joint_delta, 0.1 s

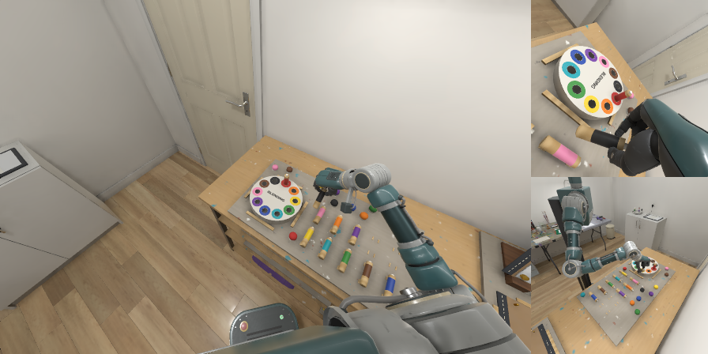R joints -4 43 7 114 55 -70 -38, 465 -308 144, 17 -19 -97, 72 70 -1, 8, tips 15 31 124, 15 62 125, 6 45 63, -10 43 56, -22 42 51. Torso joints 860. Base. Camera 126 -20 716, 62 -11 -78, -19 -98 0

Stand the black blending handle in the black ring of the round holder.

R594443389536313499552492t501512497i502487496m500500500r500500500l501499501 B500500500
